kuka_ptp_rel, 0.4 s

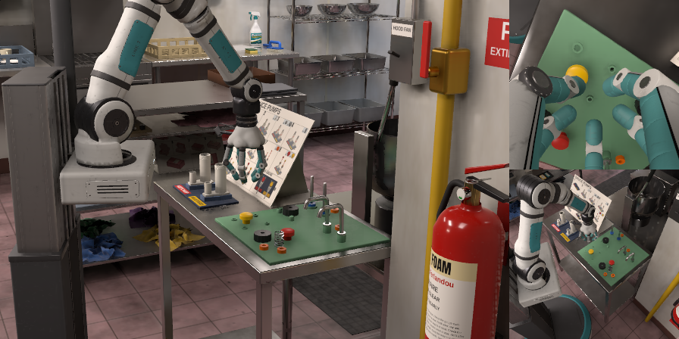R joints -34 20 122 1 38 34, 422 253 144, 0 1 -100, 100 -1 0, 38, tips 0 -27 146, 25 -8 146, 16 22 147, -16 22 147, -25 -8 146. Torso joints 744. Base. Camera 297 -1760 756, 7 96 -28, 100 -7 0

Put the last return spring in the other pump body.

PTP_REL {A1 12.52, A2 1.19, A3 2.32, A4 -0.50, A5 -3.31, A6 -6.12}
